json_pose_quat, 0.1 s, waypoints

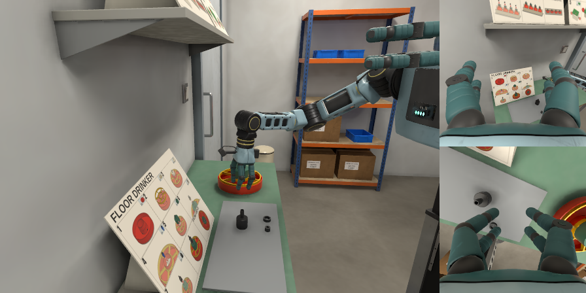R 535 -317 132, 9 0 -100, 1 -100 0, 42, tips 18 -29 131, 19 29 131, -19 29 131, -19 -29 131. L 477 151 567, 76 -65 -7, -65 -76 1, 112, tips 19 66 131, 19 -66 131, -19 -66 131, -19 66 131. Base. Camera 814 531 560, -22 -92 -31, -97 24 -1
{"right": {"position": [0.535, -0.317, 0.132], "rotation": [0.001, 0.999, 0.005, 0.046], "gripper": 0.042, "thumb": [0.018, -0.029, 0.131], "index": [0.019, 0.029, 0.131], "middle": [-0.019, 0.029, 0.131], "ring": [-0.019, -0.029, 0.131]}, "left": {"position": [0.477, 0.151, 0.567], "rotation": [0.239, 0.689, -0.248, 0.638], "gripper": 0.112, "thumb": [0.019, 0.066, 0.131], "index": [0.019, -0.066, 0.131], "middle": [-0.019, -0.066, 0.131], "ring": [-0.019, 0.066, 0.131]}, "base": [0.000, 0.000, 0.000]}

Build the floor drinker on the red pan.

{"right": {"position": [0.545, -0.275, 0.115], "rotation": [0.001, 0.998, 0.058, 0.020]}, "left": {"rotation": [0.240, 0.688, -0.249, 0.638]}}
